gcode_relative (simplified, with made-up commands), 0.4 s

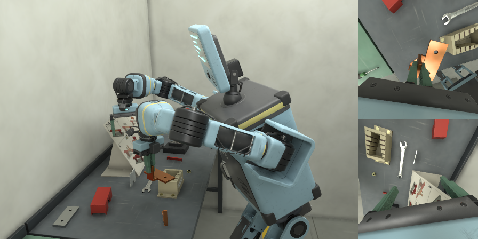R 470 -304 245, 1 1 -100, 100 2 1, 110. L 422 1 188, 0 0 -100, -87 -48 0, 8. Base. Camera 585 1123 724, -23 -93 -29, -97 25 -4

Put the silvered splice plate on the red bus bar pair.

T2 G91 G1 X0.0 Y0.0 Z0.0 A0.0 B0.0 C0.0 S0.0
M100 (base) 48.1 44.6 11.9
